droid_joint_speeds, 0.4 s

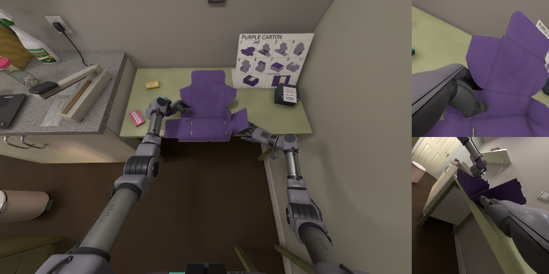R joints 15 21 75 85 -66 -82, 553 -249 751, 32 40 -86, 40 77 50, 29, tips 55 104 74, 30 143 97, 5 153 102, -20 145 98, -44 122 85. L joints 47 0 40 52 -57 17, 705 86 826, -8 -88 -46, -96 -7 29, 21, tips 15 -29 125, 22 -67 125, 5 -65 125, -12 -65 122, -31 -63 109. Torso joints 421. Base. Head 0 66. Camera 220 0 1511, 41 0 -91, 0 -100 0

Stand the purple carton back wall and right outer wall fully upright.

[0.00, 0.00, -0.01, 0.00, 0.00, 0.00, 0.70, 0.000, 0.000, 0.000, 0.000, 0.000, 0.000, 0.000, 0.000, 0.000, 0.000, 0.000, 0.000, 0.000, 0.000, 0.000, 0.01, 0.00, -0.02, 0.00, 0.00, -0.01, 0.92, 0.000, -0.015, 0.000, -0.001, 0.012, 0.000, 0.000, 0.016, 0.000, 0.001, 0.016, 0.000, 0.003, 0.013, 0.000, 0.000, 0.000, 0.000, 0.000, 0.00, 0.00]
